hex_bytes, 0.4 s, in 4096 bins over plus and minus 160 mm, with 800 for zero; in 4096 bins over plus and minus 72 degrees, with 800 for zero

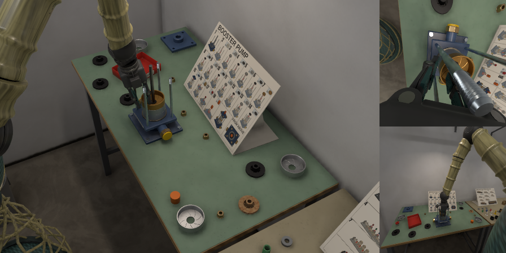R -165 972 1090, 19 98 7, 92 -20 33, 27. Base. Camera 1112, 0 71 70, 100 0 0

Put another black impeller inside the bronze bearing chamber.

800800800800800800BB6800800800
